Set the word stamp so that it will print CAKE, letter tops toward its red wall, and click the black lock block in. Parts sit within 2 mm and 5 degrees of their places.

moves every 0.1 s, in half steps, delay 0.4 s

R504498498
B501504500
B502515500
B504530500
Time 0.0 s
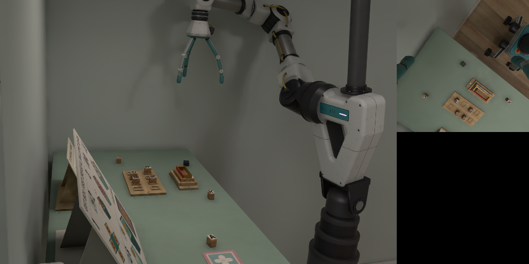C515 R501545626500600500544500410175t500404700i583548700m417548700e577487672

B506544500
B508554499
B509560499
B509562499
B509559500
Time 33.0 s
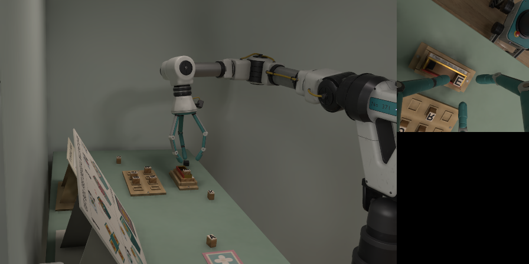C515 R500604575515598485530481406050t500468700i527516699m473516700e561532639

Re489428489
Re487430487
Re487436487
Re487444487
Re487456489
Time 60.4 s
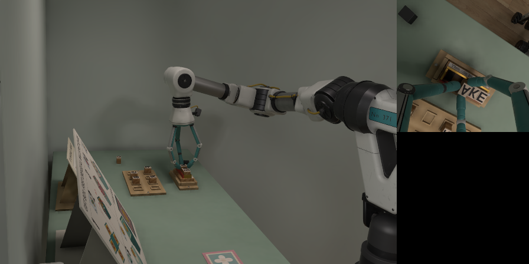C515 R497614582508600499533497406016t500489697i516506698m486505698e568561623

Rm503502500
Rt500498500i495500499m504501499
Rt500501500i494499499m505500499
Rt500503499i492498498m507499498
Ri491498498m508498498
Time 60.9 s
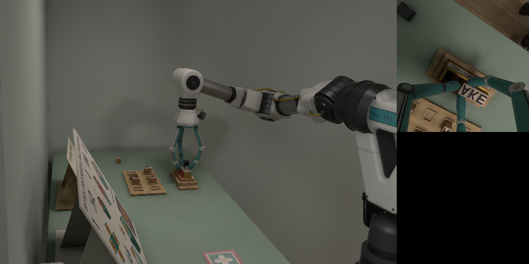C515 R497615582501600498533498406018t500487698i516506699m485505698e573564624

Rt500502499i491498497
Rm508498498
hold
Rt500499500i493499498m507500498
Rt500491502i500503500m499504500
Rt500483503i508508501m491509501
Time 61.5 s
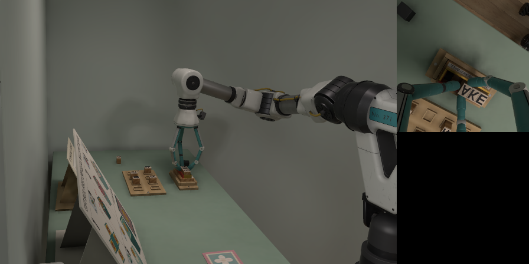C515 R497615582501600498533498406017t500488697i516506698m485505698e573564624

Rt500483502i511509501m488510501
Ri511508501m489507501
R504494500i505503500m495503500
R502484500500502500500
R498468502500504500500i499499500e496484504
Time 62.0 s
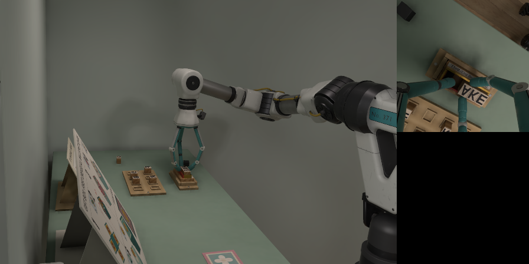C515 R497615582501600498533498406035t500475699i520511699m480511699e573564624

R478456514500518500500e483458504
R447454531500538500500e466440501
R412462551500564498500
R385474565502588498500
R372486573504606498500
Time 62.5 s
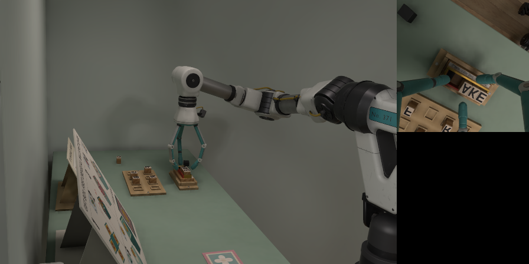C515 R497612582501600498532497405050t500468699i527516699m473516699e573563624

R368492577504618500500
R369498579504624500500
R371504581504626502500
R378512576506616503500
R386518569506600503500
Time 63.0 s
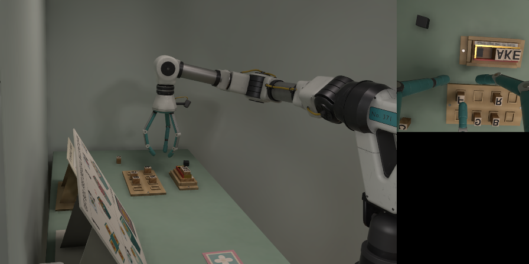C515 R475606594502600498476498403050t500468699i527515699m473516699e561548622

R404526557504580504500
R421534546504562504500
R447538531504544504500
R470540515502526504500
R489532505502514504500
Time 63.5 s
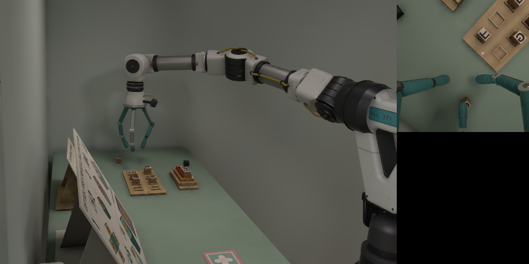C515 R448609611502600499411501454050t500468699i527515699m473516699e540527607

hold
hold
hold
hold
hold
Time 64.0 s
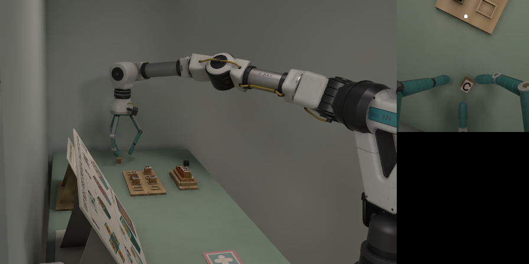C515 R438617616500600500402500479050t500468699i527515699m473516699e526532592

hold
Re489506489
R513496495
R515494495
hold
hold
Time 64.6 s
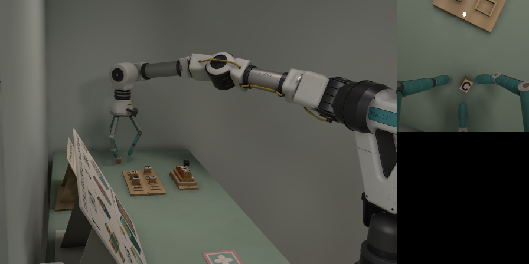C515 R438618616500600500402500479050t500468699i527515699m473516699e526532592

hold
R509496495
hold
R509498495
R507508495500502500500
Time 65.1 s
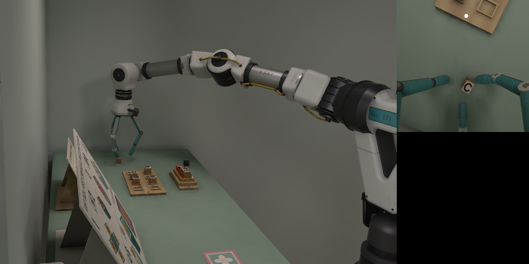C515 R439618616500600500402500479050t500468699i527515699m473516699e526529593

R507516495
R507520495
R508516497
R508508497
hold
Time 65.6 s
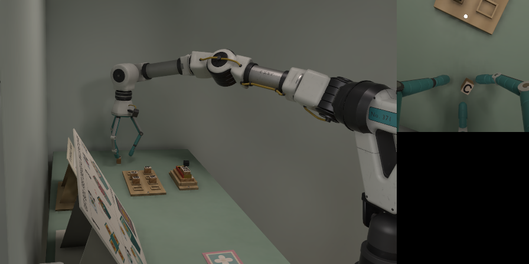C515 R439619616500600500402500480050t500468699i527515699m473516699e526529593

hold
hold
hold
hold
hold
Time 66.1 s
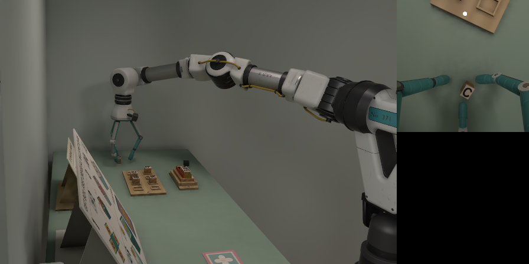C515 R438622616500600500402500480050t500468699i527515699m473516699e526531593

R506494497
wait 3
Rt500501500i499500500m501500500
Rt500507500i494497500m506497500
Rt500512500i490494500m510494500e491508489
R508496497t500512500i490494500m509494500
Rt500506500i491495500m509494500
Rt500504499i495497499m505497499
Rt500507498i491495497m509495497
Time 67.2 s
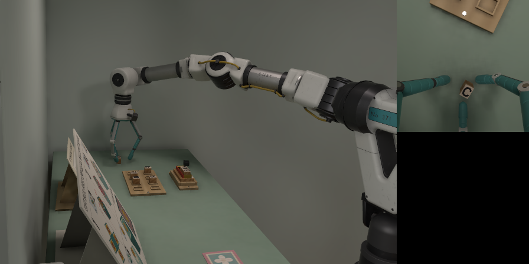C515 R438622616500600500402500480046t500471699i525515699m474515699e526531592

R508494497t500507497i490495496m509496496
R509480495t500506499i489496497m510496497
R513462495500496500500i490497497
R523440488500482498500
R540428480500466496500t500501499
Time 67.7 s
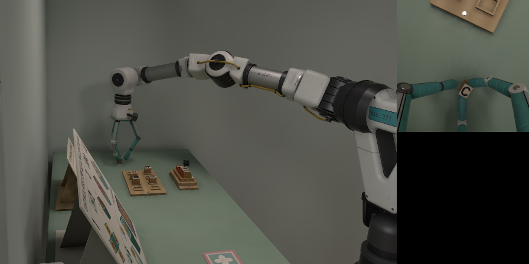C515 R438622616500600500402500480020t500485698i515507699m484507699e525530592

R562430468500448496500
R578440460499438494500
R591450455499428494500
R602460448497416492500
R608466443497404490500
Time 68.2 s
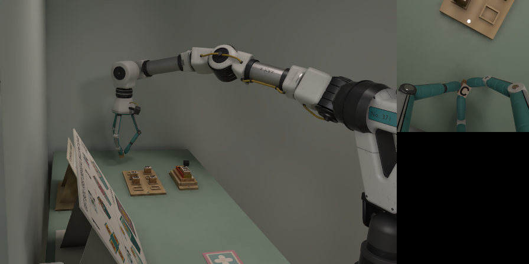C515 R440614614501600500404501471016t500490697i515505699m484506698e528524594

R615474439495396489500t500501500
R617480439493396489500e566494545
R619488438491398487500i490498497e563490537
R621494440491402487500
R612500443491414489500
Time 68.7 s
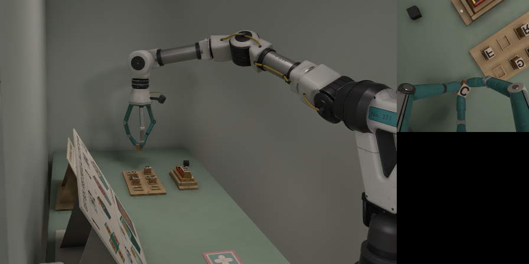C515 R459604605504600501434503425016t500490697i515505699m484506698e545513608

R602508450493428491500
R580518460493446493500
R561528470495462493500
R536534482496478496500m510498497
R519534492
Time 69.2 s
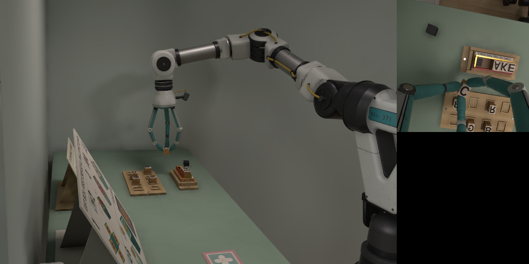C515 R484602592511599501502501400016t500490697i515505699m484506698e560509617

R506524497
hold
hold
hold
hold
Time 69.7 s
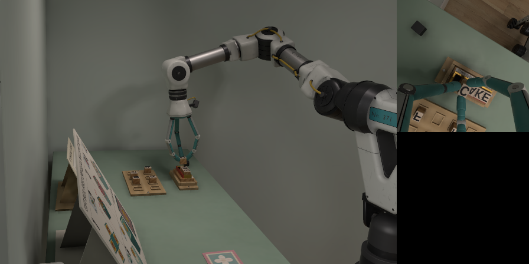C515 R496608587514599502530498405016t500490697i515505699m484506698e565508618

hold
hold
R498498500
Ri490499497
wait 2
Ri490498497
R504500498
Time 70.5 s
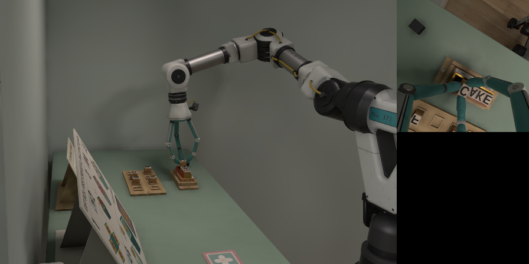C515 R495610587514599502530497405016t500490697i515505699m484506698e564509619

R502504500500502500500
R502506498
R502506498
R502504496500500502500
R502502498
R504502498497500508500
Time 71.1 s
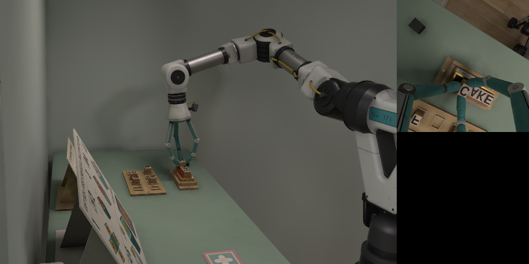C515 R495611587514599502529497404016t500490697i515505699m484506698e564510619

R506504499497500514500
R510506499494500519500
R512506497494500521500
R510506497494500516500t500498500i492501498m507500498
hold
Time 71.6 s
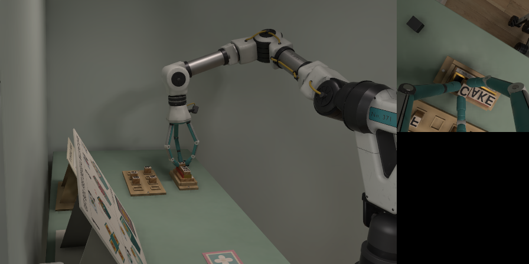C515 R495613587512599501529497404016t500490697i515505699m485506698e564510619

Rt500499501i493499499m506499499
R502500498i492498498m507499498
Rt500502500m508498498
Rt500503499i489497497m510497497
hold
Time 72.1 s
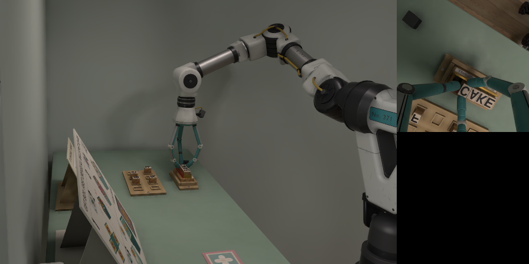C515 R496614586501600497530497404017t500488697i515506699m485506698e571505620

hold
Ri494498498m506498498
R502500498t500499500i499500500m501500500
R502498498i501501500m499501500
Rt500498500i501501500m499501500
R502494498t500498500i502502500m498501500
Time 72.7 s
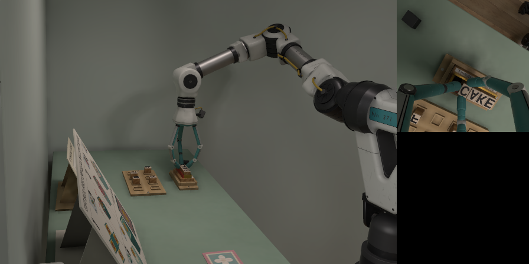C515 R496614586501600497529497404016t500490697i515505699m485506699e571505620

R502490500t500497500i502502500m498502500
R504476500t500490501i506505500m494505500
R503462506t500484501i509507500m490508500
R507452533t500486501i508507500
R509450567502500500500t500492501i504504500m496504501
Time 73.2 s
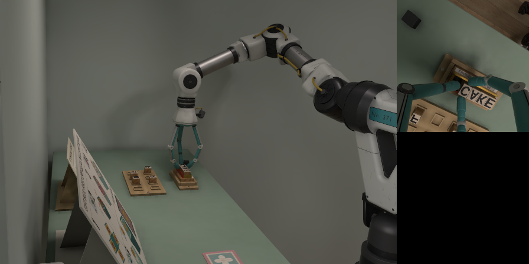C515 R496614586501600497529497404021t500488697i518507699m482507699e571505620

R512460602t500497501
R514474620502500502500
R514490620504500502500t500499500
R515498612
R513508594
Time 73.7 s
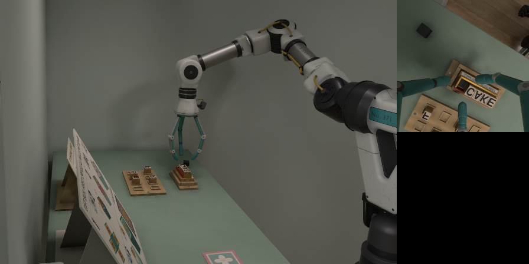C515 R497607593501600498529498404049t500470699i527515699m472515699e575501620

R510514575
R509520553
R507522535
R504514517
R503506506502500500500
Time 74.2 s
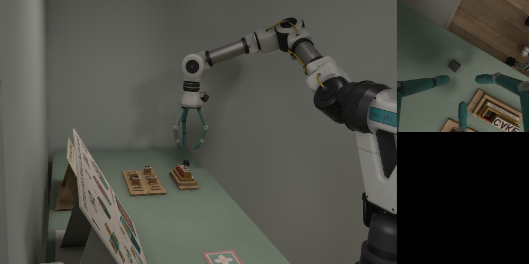C515 R499606617500600499529499404050t500469699i527515699m473516700e583499621

hold
hold
R502484498502496502500t500502500i498499500m503498500
R504474498501490508500i497499500m503498499
R508478499502472522500t500506499i492496498m508495498e553504511
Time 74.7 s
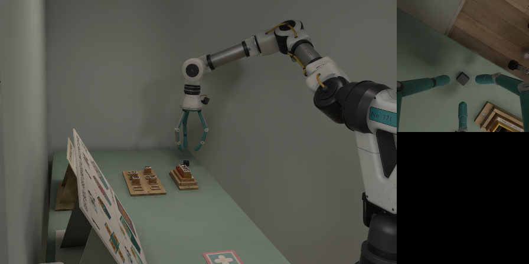C515 R499609624500600500529500404050t500469699i527515699m473516700e583501622

R512496499502452538500t500500501i499500500m501500500
R516512498507434551500t500504499i496498499m505497499
R518520500514424560500t500500501i502501501m498502501
R518522498522420565500
R518524498529420569500m497502501
